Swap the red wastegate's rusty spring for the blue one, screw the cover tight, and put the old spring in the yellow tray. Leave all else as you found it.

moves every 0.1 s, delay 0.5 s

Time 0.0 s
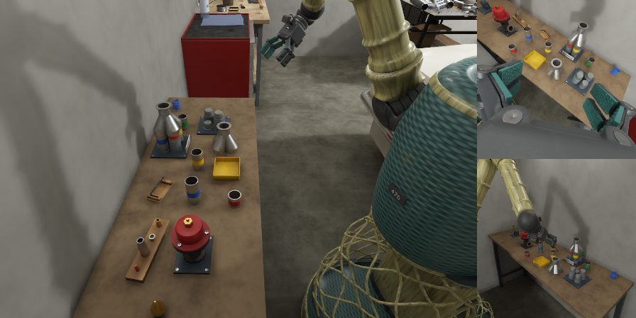C539 R533591516436568464459510591112e555482439

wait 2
R498501500
R494503501501501500500e501499500
R490505502502503500500e503498499
R487506503503504500500e503498498
R483508503503505500500e504498498
R479509503503506500500e505498498
R476510503504507500500e505497498
R473511503504508501500e506496498
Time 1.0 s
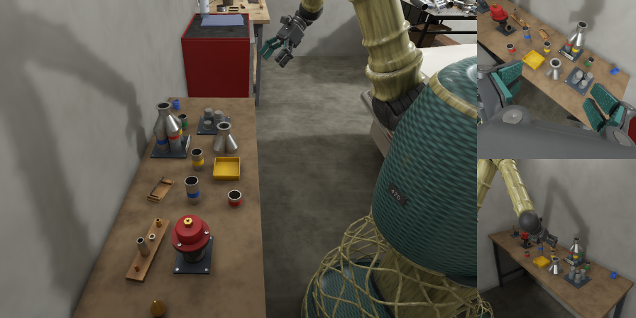C539 R531593517435568466461509592112e556482439

R470511502504509501500e507496498
R469511502504511500500e508496496
R468510500503512500500e508495495
R467510497503513500500e509495495
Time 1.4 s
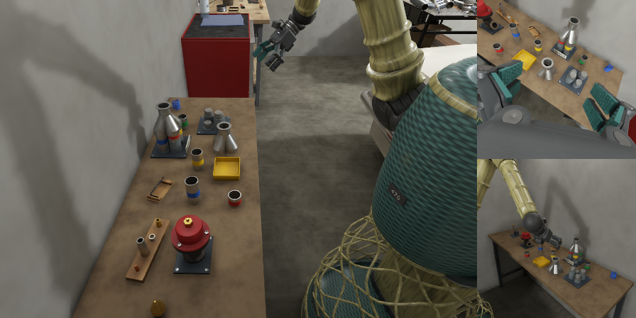C539 R522597518433570475469505595112e557481439

R467509496503514500500e510495495
R468509493502516500500e511495495
R471508490501516499500e511494495
R473507487500517498500e511494495
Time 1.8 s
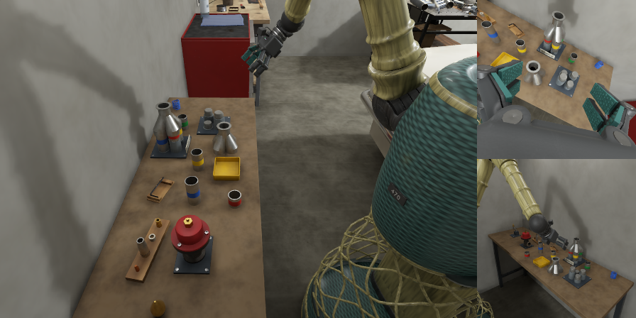C539 R508602519430570488483500599112e560479438

R476507484499517498500e511494495
R479507479498518498500e512495494
R480506475497518497500e511495493
R479503470496517497500e509496492
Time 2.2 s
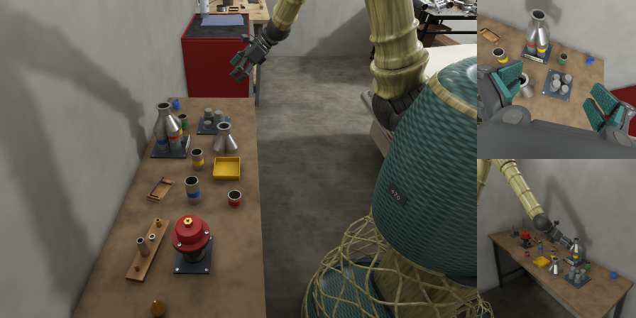C539 R494606517430571506506498600112e564477436

R476501466496517497500e506497492
R474500462495517497500e504498492
R475498459495517498500e503499492
R478496458496516499500e503499492
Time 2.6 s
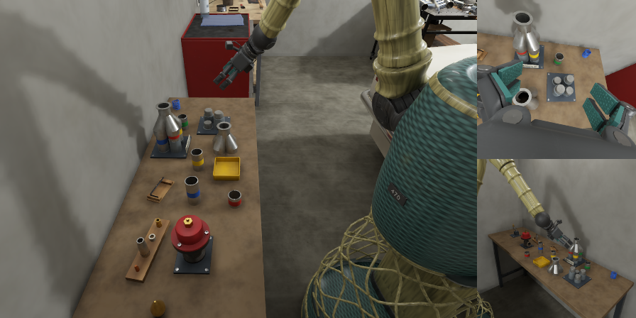C539 R484609508437574521532500595112e569475434

R482495456496515499500e503499493
R485494456496515500500e503499494
R489494457496514500500e503499494
R492493459497513500500e503499495
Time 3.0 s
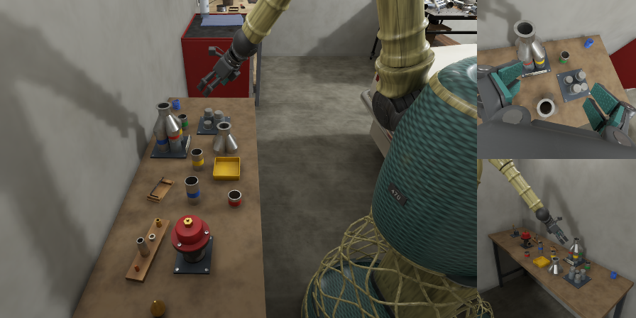C539 R473610492447579531556505583112e570474429

R495493461498512500500e503499496
R497494464498510500500e503500497
R499495468498509500500e503500497
R500494472498508500500e502499498
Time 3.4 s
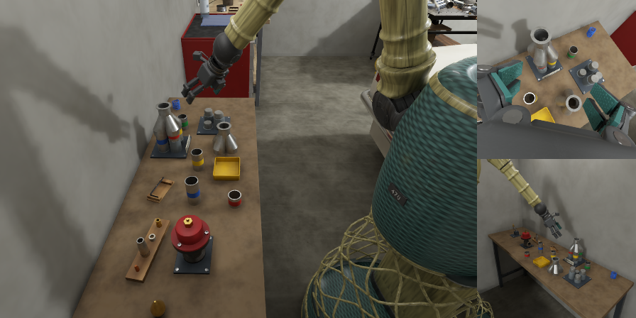C539 R466607473455581538573509567112e571474425

R501495476499507500500e501499498
R501496481499505500500e501500499
R501498486499504500500e501500500
R501498491
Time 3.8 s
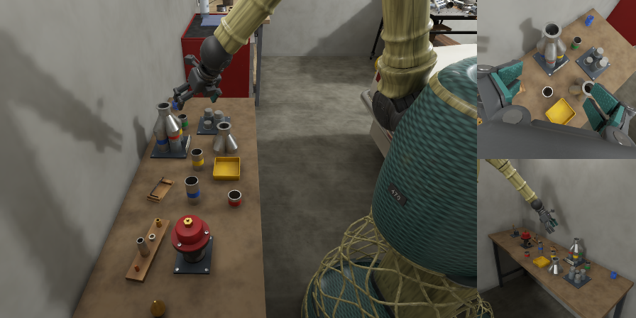C539 R465605457462582543584511554112e573474422

R501499496500501500500
hold
hold
hold
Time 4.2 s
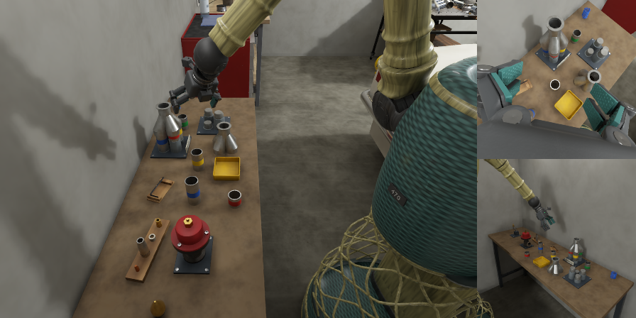C539 R465603449466583545588512546112e573473421

hold
R499501499e498500504
R498504496e495502505
R497508493500501499500e490504505
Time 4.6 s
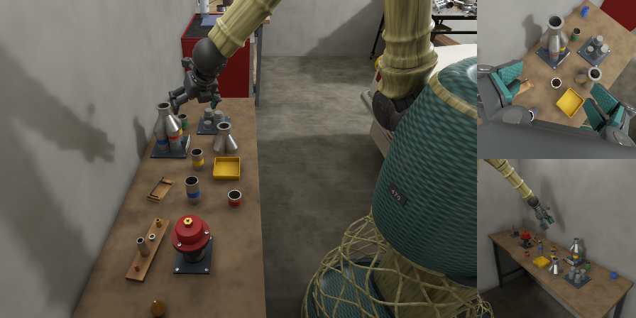C539 R465603448466583545589511545112e573473420

R495511489500502497500e485506507
R493514485499502497500e480508510
R492518482499502497500e476510512
R491520480499503496500e472513515
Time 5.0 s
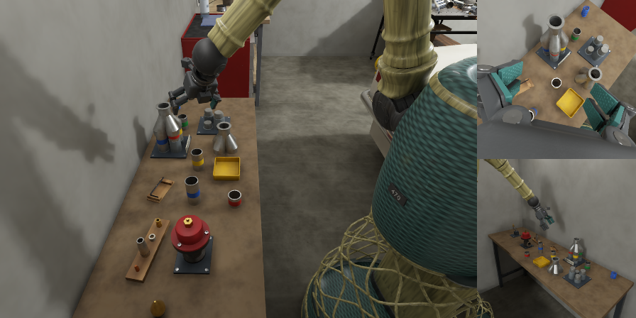C539 R465603447466583545588512545112e573473421

R491522477499504496500e469516518
R490522475499504497500e467518519
R490523475499505497500e465521521
R490522474499506497500e464525523
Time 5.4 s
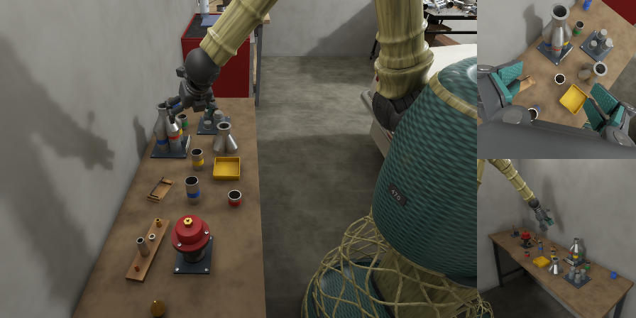C539 R462609441471584545590508542112e564477425

R489522475498507497500e463528525
R489520476498508498500e463530526
R490517478499509498500e465532527
R489515481499510499500e466535528
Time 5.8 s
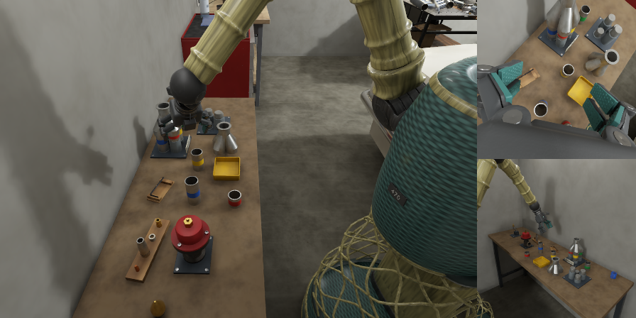C539 R458619430479586546593503536112e550485433

R489513485499510499500e469536528
R489511489499511500500e471537528
R489509494500512500500e474538528
R490507498500513500500e477538527
